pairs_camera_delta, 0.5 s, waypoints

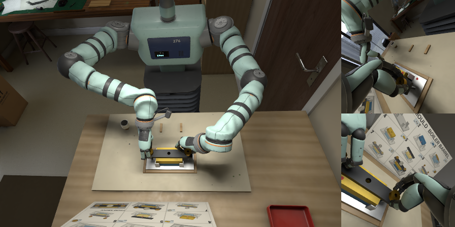R -79 143 777, 7 58 81, -20 81 -55, 22, tips 10 22 104, 20 56 105, 4 55 105. L 66 139 766, 7 58 81, 93 26 -27, 21, tips 16 -23 104, 21 -55 105, 5 -58 105. Base. Camera 1683, -7 -59 -81

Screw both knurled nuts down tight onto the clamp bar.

R: position x=+0 y=-1 z=-1 rotation rx=-0.3 ry=+2.7 rz=+4.9 grip=+9 thumb thumb_x=+1 thumb_y=-4 thumb_z=-1 index index_x=-1 index_y=+5 index_z=+0 middle middle_x=-1 middle_y=+4 middle_z=-1 | L: position x=-3 y=-1 z=+0 rotation rx=+0.6 ry=+3.2 rz=+5.0 grip=+7 thumb thumb_x=-2 thumb_y=+3 thumb_z=-1 index index_x=+0 index_y=-4 index_z=+0 middle middle_x=+0 middle_y=-4 middle_z=+0 | base forward=+0 left=+0 turn_left=+0.0
